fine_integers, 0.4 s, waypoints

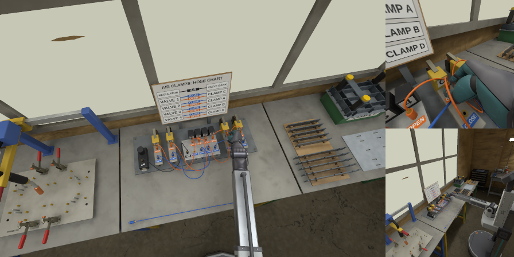R 977 -193 86, 54 36 -76, 57 -82 2, 0, tips 14 40 122, 16 64 122, 7 33 70, -8 28 64, -17 31 56. Base. Camera 496 102 1165, 47 -7 -88, -19 -98 -2
97658,-19337,8563,-26507,-8382,-9866,0,1423,3956,12222,1600,6367,12248,682,3264,6982,-783,2846,6383,-1691,3105,5614,0,0,0

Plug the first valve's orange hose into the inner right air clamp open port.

97668,-19346,7869,-26496,-8378,-9878,0,1624,4971,11799,1717,5375,12040,682,3256,6959,-812,2861,6256,-1661,3112,5735,-11,15,0
